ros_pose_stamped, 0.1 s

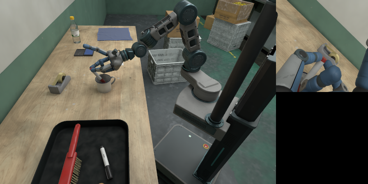R 543 413 1033, 48 83 -29, 84 -53 -12, 11, tips 0 -12 157, 124 0 138, 0 18 161, 24 0 99. Camera -102 816 1507, 48 -58 -65, -75 -66 3
pose: {position: {x: 0.5435, y: 0.4130, z: 1.0333}, orientation: {x: -0.719, y: -0.358, z: -0.496, w: 0.330}}
gripper: {position: 0.0106}
thumb: {thumb_x: 0.0000, thumb_y: -0.0118, thumb_z: 0.1573}
index: {index_x: 0.1235, index_y: 0.0000, index_z: 0.1378}
middle: {middle_x: 0.0000, middle_y: 0.0178, middle_z: 0.1613}
ring: {ring_x: 0.0236, ring_y: 0.0000, ring_z: 0.0986}

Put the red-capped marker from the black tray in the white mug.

pose: {position: {x: 0.5412, y: 0.4106, z: 1.0127}, orientation: {x: -0.719, y: -0.359, z: -0.495, w: 0.330}}
gripper: {position: 0.0000}
thumb: {thumb_x: 0.0000, thumb_y: -0.0031, thumb_z: 0.1528}
index: {index_x: 0.1239, index_y: 0.0000, index_z: 0.1374}
middle: {middle_x: 0.0000, middle_y: 0.0041, middle_z: 0.1558}
ring: {ring_x: 0.0235, ring_y: 0.0000, ring_z: 0.0990}
